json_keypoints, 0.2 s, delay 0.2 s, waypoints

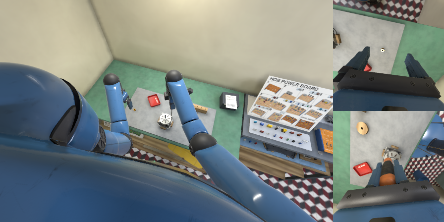R 498 183 222, 0 -1 -100, -82 -58 1, 30. L 400 480 165, 0 0 -100, -10 99 0, 94. Base. Head 25 60. Camera 89 28 912, 45 21 -87, 43 -90 0
{"right": {"points": [498.9, 184.1, 342.0, 518.9, 197.4, 221.7, 477.9, 168.4, 222.2]}, "left": {"points": [399.8, 479.9, 284.7, 393.9, 536.7, 164.8, 405.5, 423.3, 164.7]}, "base": [0.0, 0.0, 0.000], "head": [0.441, 1.053]}

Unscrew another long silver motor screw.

{"right": {"points": [501.0, 183.8, 338.7, 501.5, 205.7, 218.5, 500.0, 160.4, 218.8]}, "left": {"points": [400.4, 480.0, 283.7, 394.4, 536.8, 163.8, 406.0, 423.4, 163.6]}, "base": [0.4, -0.2, -0.001], "head": [0.438, 1.053]}
